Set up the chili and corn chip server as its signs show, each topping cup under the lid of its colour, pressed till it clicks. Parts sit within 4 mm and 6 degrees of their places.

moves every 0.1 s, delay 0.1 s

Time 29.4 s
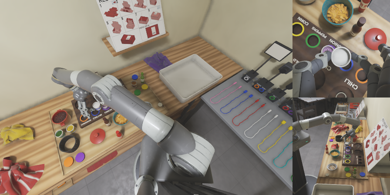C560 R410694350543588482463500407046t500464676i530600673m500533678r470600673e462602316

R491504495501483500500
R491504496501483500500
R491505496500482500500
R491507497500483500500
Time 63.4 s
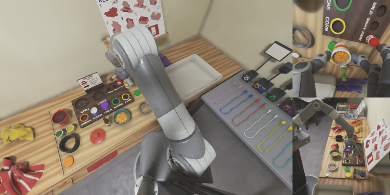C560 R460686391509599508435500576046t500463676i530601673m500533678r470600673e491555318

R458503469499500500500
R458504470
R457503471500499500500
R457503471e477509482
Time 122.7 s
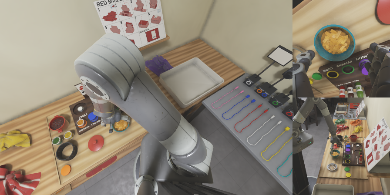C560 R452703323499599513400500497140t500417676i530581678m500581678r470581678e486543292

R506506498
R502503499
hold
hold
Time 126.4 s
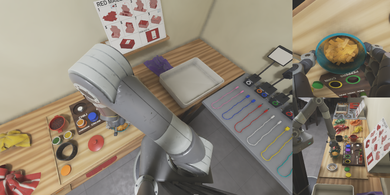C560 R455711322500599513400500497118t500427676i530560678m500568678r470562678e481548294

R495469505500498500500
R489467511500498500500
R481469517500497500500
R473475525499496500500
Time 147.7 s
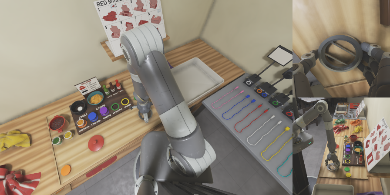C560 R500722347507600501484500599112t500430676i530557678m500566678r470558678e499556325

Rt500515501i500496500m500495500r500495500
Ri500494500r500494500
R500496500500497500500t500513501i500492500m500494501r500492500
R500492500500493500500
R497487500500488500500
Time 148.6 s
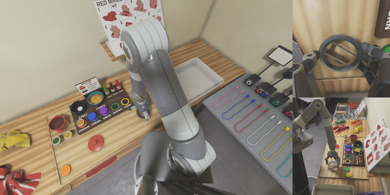C560 R494712347506600503454500589110t500432676i530557678m500565678r470558678e500549318

R466484502500483500500
R463486502500482499500
R462488502500483500500
R461490502500483500500
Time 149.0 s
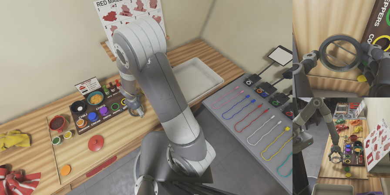C560 R478706348505600505432500574110t500432676i530557678m500565678r470558678e497546312

R461491502500483500500
R460492502500483500500
R460493502500482501500
R461494502500482501500
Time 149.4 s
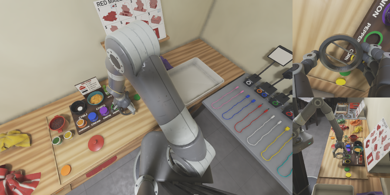C560 R460703349504600506415500552110t500432676i530557678m500565678r470558678e493548311

R461494503500483500500
R460494503500483500500
R460494502500483501500
R461494502500483501500
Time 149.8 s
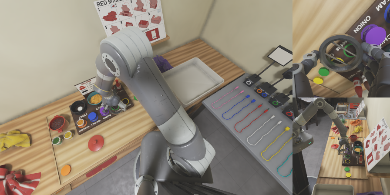C560 R442700350502600506404500527110t500432676i530557678m500565678r470558678e489552312

R461494503501483501500e487511501
R461494502501483501500e487512501
R460494502500483500500e488513503
R461494502500482500500
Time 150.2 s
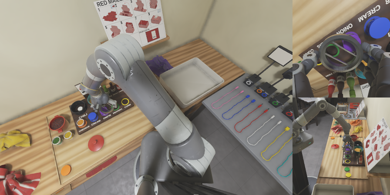C560 R424698352500600507400500501110t500432676i530557678m500565678r470558678e483558313

R461494503500482501500
R461494503500483501500
R461494503500483501500
R460495502500483501500
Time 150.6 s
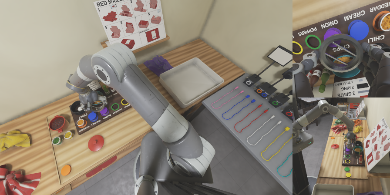C560 R406696353498600506404500473110t500432676i530557678m500565678r470558678e478566315

R460496502501483501500
R460498502501483501500
R460499502500483500500
R461500502500482500500
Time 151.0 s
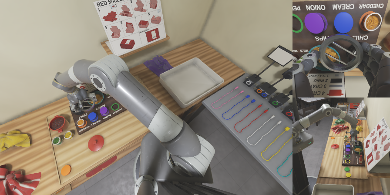C560 R388695354497600506414500448110t500432676i530557678m500565678r470558678e470578316

R463502502501482501500
R467505502501483501500
R471508502500483501500
R478511502500483501500
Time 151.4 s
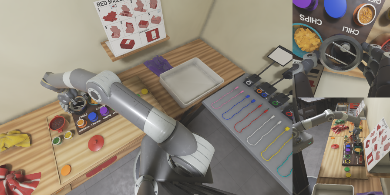C560 R373697355495600504432500427110t500432676i530557678m500565678r470558678e462596315

R485512502501483501500
R491511501501485501500
R496509501500488501500
R499506501500493501500
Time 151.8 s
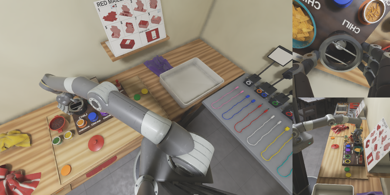C560 R368702355494600503451500413110t500432676i530557678m500565678r470558678e460607314

hold
hold
hold
R500502501
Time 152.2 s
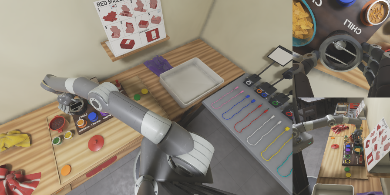C560 R368703355493600503452500412110t500432676i530557678m500565678r470558678e460607314

R501505502500501499500
R501508501
R500508501
R501506500
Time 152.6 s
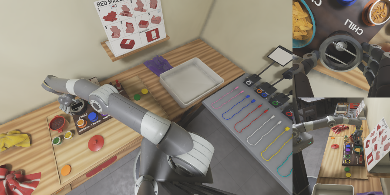C560 R368706356494600503452500412110t500432676i530557678m500565678r470558678e459611314

R501505500
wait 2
Rt500510500i500494500m500497500r500494500
R500499500t500503500i500498500m500499500r500498500
Rt500499500i500501500m500501500r500501500
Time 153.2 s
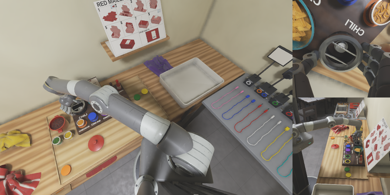C560 R368708356494600503452500412113t500430676i530558678m500566678r470559678e459612314

Rt500498500i500502500m500502500r500502500
Rt500497500i500504500m500504500r500504500
Rt500496500i500505500m500505500r500505500
Rt500490500i500516500m500512500r500515500
Rt500493500m500508500r500513500
Rt500496500m500503500
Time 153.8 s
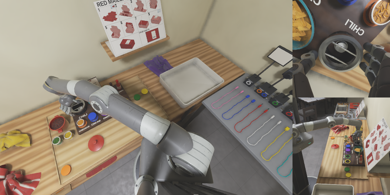C560 R368707356494600504452500412130t500423676i530571678m500576678r470571678e459612314

hold
Rt500501500
R500499500
R500494500
R500488499t500501500i500499500m500499500r500499500
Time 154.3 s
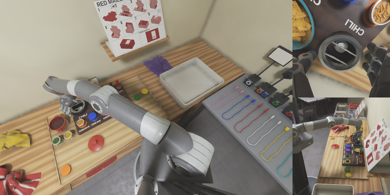C560 R368707356494600504452500412128t500423676i530574678m500575678r470574678e459611314

R500482498498503501500t500504501
R499479497496507501500t500501500
R493480491495512502500
R486485483494515503500
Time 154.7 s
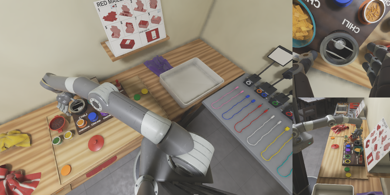C560 R367699355493600500445496417126t500425676i530574678m500574678r470574678e459606314

R479490473494515503500
R473494467494515504500
R470498463493516504500
R469500463494516505500
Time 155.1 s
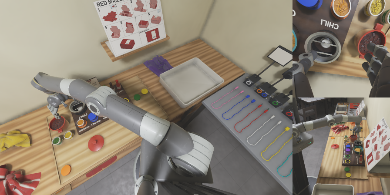C560 R357695342486599493427486433127t500424676i530574678m500574678r470573678e455612307

R471505465495516506500
R475506469495516506500
R480510476495515506500
R484513482495515507500
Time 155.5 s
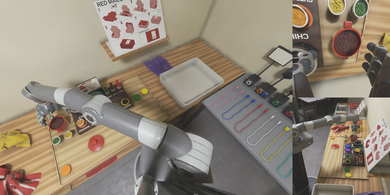C560 R345697327477597490414475455127t500424676i530574678m500574678r470573678e453613302

R491513489496513506500
R497511495498510505500
R499506499499505503500
hold
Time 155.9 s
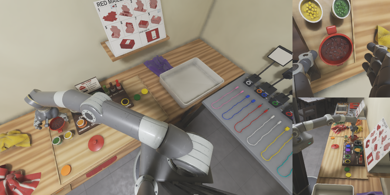C560 R341703322468594490410467473127t500424676i530574678m500574678r470573678e454608304

R500500501500500501500
R501500500
hold
hold
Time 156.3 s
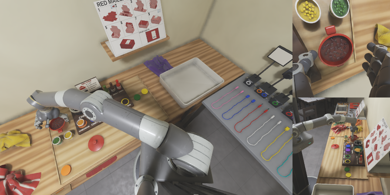C560 R341703323467594490410466473127t500424676i530574678m500574678r470573678e455607305

R500505500500499500500
R501511501500498500500
R501517501
R500520500
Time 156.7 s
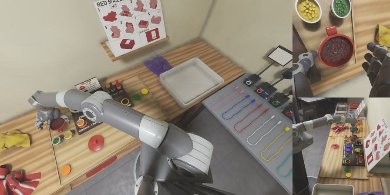C560 R341706323467594490411466471127t500424676i530574678m500574678r470573678e454611305

R500519499
R500515500t500504500i500496500m500496500r500496500
R500511501i500495500r500495500
R501508500t500504500i500495500m500496500
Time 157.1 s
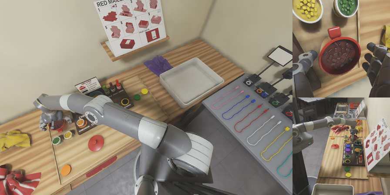C560 R341714323467594490411466471123t500426676i530572678m500572678r470572678e454618304

R501504500t500503500i500495500m500495500r500495500
Rt500503500i500495500r500495500
Ri500495500m500495500r500495500
Rt500503500i500495500m500495500r500495500
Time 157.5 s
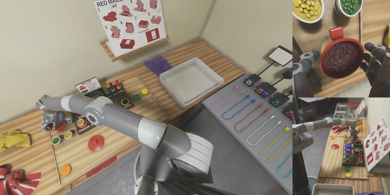C560 R341716323467594490411466471115t500429676i530566678m500567678r470566678e454618304

Rt500504500i500495500m500495500r500495500
Rt500504500i500495500m500501500r500495500
Rt500504500i500495500m500501500r500495500
Rt500504500i500495500r500495500
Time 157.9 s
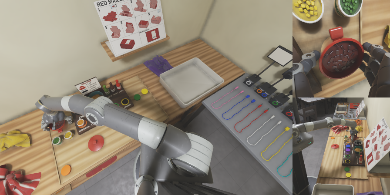C560 R341716323467594490411466471110t500432676i530560678m500566678r470560678e454618304

Rt500505500i500495500r500495500
Rt500505500i500495500r500499500
Rt500503500i500498500m500498500r500498500
Rt500511501i500495500m500493501r500494500
Rt500519501i500491500m500489501r500490500
Rt500521500i500489500m500488501r500488500
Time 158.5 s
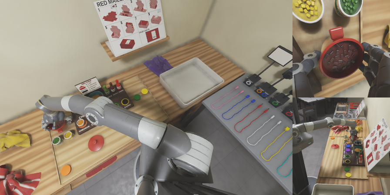C560 R341716323467594490411466471106t500436676i530557678m500565678r470558678e454618304

Rt500522499i500487499m500487500r500487499
Rr500486500
Ri500487500
Ri500488500r500487500
R501499501
R500497501500503500500
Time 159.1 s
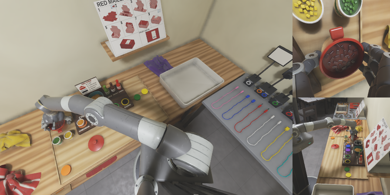C560 R341716323467594490410466471104t500437676i530555678m500564678r470556678e454618304

R501493501500506500500
R501486500500509501500
R500479501500512501500
R502475501500515500500
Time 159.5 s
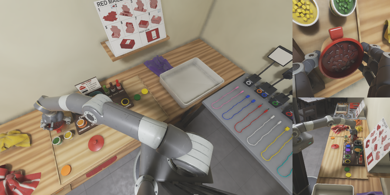C560 R341711323466594494407466484104t500436676i530554678m500563678r470555678e454610304

R503472502500517500500
R505468505500518500500
R508467507500518500500
R511468511500518500500
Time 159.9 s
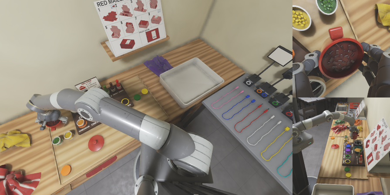C560 R343699325466594504407466510104t500436676i530554678m500563678r470555678e455595301

R514470514500518500500
R516473518500518500500
R518477520500518499500
R519481522500518499500
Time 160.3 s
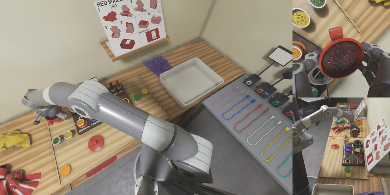C560 R350688333468594513413466536104t500436676i530554678m500563678r470555678e458582299

R520484523500518500500
R521487524501518500500
R521489524501518499500
R520493523500518499500
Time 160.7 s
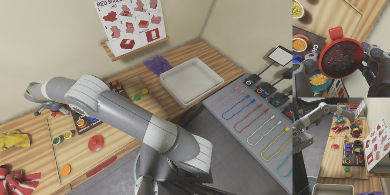C560 R359683344473594522427466559104t500436676i530554678m500563678r470555678e461576297

R518497521500518500500
R516502518500518500500
R513505514500518500500
R509509510501518499500
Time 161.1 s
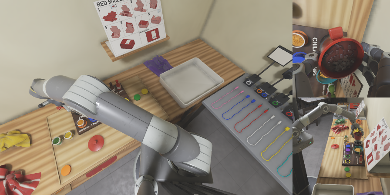C560 R366685353480594528447466578104t500436676i530554678m500563678r470555678e460576295

R507512508501517499500
R504512504500515500500
R503512502500513500500
R501509500501510500500
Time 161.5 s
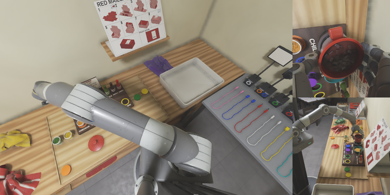C560 R368691355488594532467466588104t500436676i530554678m500563678r470555678e456583293

R500505500501507500500
R501501500
hold
hold
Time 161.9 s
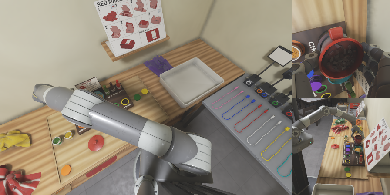C560 R368693356490594533473466590104t500436676i530554678m500563678r470555678e455586292

hold
R500501498500501500500
R500504498500502500500
R501507499
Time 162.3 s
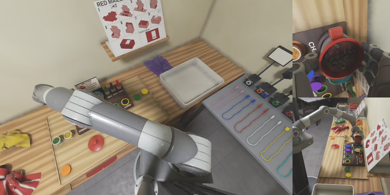C560 R368695355491594533474466590104t500436676i530554678m500563678r470555678e454587292

R501507500
R501505500
R501502499
R501500499
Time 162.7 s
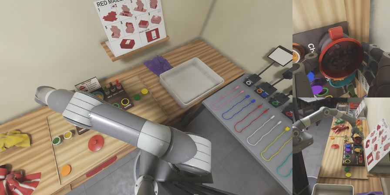C560 R368698355491594533474466590104t500436676i530554678m500563678r470555678e454589292

hold
hold
R500501500t500511500i500495500m500494501r500495500
Rt500499500i500499500m500499500r500499500
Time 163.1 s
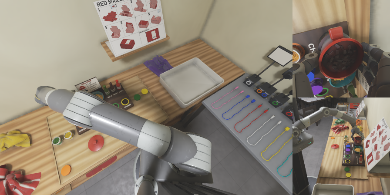C560 R368698356491594533474466590104t500436676i530554678m500564678r470555678e453589292

Rt500499500i500502500m500502500r500502500
Rt500498500i500503500m500503500r500503500
R501500499t500497500i500504500m500504500r500504500
Rt500493500i500512500m500508500r500511500
Rt500489500i500517500m500512500r500515500
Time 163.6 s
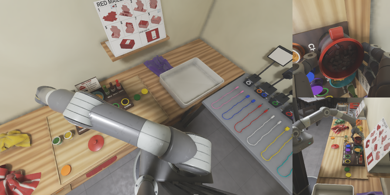C560 R368698355491594533474466590111t500433676i530558678m500567678r470559678e453589292

Rt500492500i500514500m500508500
Ri500507500m500501500
hold
hold
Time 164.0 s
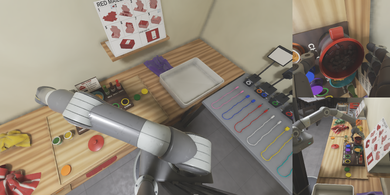C560 R368698355491594533474466590127t500425676i530573678m500575678r470573678e453589292

R500494500
R500488500t500506500i500497500m500496500r500496500
R500482499499501500500t500513500i500489500m500488500r500489500
R500478498t500512500i500489500m500488500r500489500
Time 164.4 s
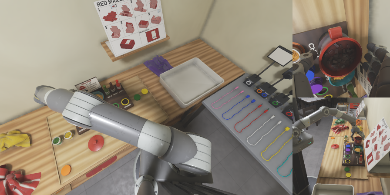C560 R368695355491594533474466590122t500427676i530572678m500572678r470571678e454587292

R499478492498501500500i500489500m500488500r500489500
R498481485498502500500t500493500i500489500m500488500r500488500
R497484475497502500500i500489500m500488500r500488500
R497488466497502500500i500489500m500488500r500488500
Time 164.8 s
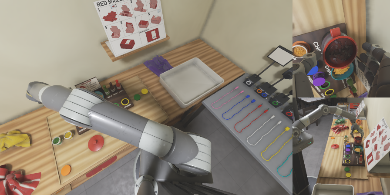C560 R367686350491595530477468592102t500432676i530558678m500557678r470557678e455581289

R498492460496503500500i500488500m500488500r500488500
R501497457495503500500i500488500m500488500r500488500
R504500456495503500500i500488500m500488500r500488500
R508502456495503500500i500488500m500488500r500488500
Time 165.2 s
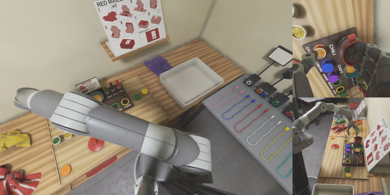C560 R367683332492597525481474595093t500426676i530544678m500543678r470543678e457574281

R513505457495503500500i500488500m500489500r500489500
R517506460495503500500t500514500i500499499m500500499r500499499
R523507463495503500500t500522500i500498499m500498499r500498499
R527508465495503501500t500515500i500496500m500497500r500497500
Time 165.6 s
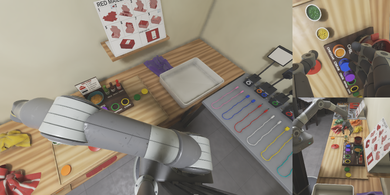C560 R373685313492598518485481597079t500431676i530534678m500534678r470533678e460566274

R531510469495503501500t500515500i500496501m500496501
R534512473495502500500t500512500i500496501m500497501
R536513478495502500500t500512500i500498500
R538514481495503500500t500512500
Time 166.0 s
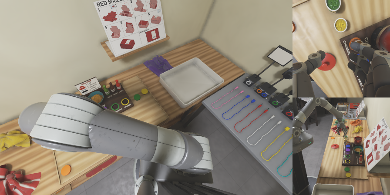C560 R387690300491599511490488599058t500449676i530531679m500530678r470530678e466557272

R539517484495503500500t500512500
R537519487495503501500t500512500
R533521491496502501500t500502500i500499500m500498500r500499500
R528522494496502500500t500508498i500495499m500495499r500495499
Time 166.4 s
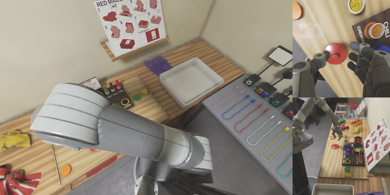C560 R404698293490599505494494600045t500462676i530530678m500530678r470530678e470552274

R520522495496502500500t500504500i500499500m500500499r500501500
R513520498t500506498i500498499m500499499r500498499
R508516499498501500500t500511498i500496499m500496499r500496499
R504512500t500501500i500501500m500501500r500501500
